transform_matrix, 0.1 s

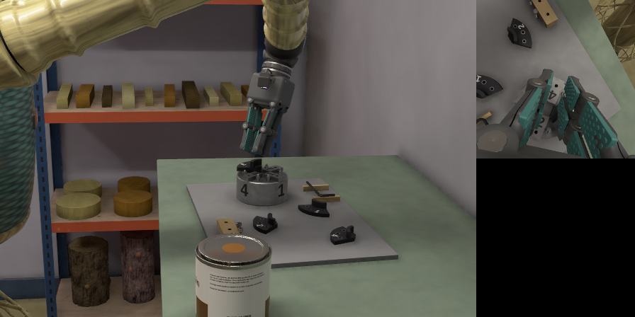R 634 59 132, -32 -27 -91, -67 74 1, 19. Base. Camera 300 -1291 517, 21 94 -29, 98 -21 2
matrix: -0.674 -0.668 -0.316 0.634 -0.610 0.744 -0.273 0.059 0.418 0.009 -0.909 0.132; gripper: 0.019
base: 0.000 0.000 0.000

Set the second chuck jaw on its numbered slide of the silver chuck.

matrix: -0.487 -0.842 -0.233 0.632 -0.764 0.539 -0.355 0.007 0.424 0.005 -0.906 0.133
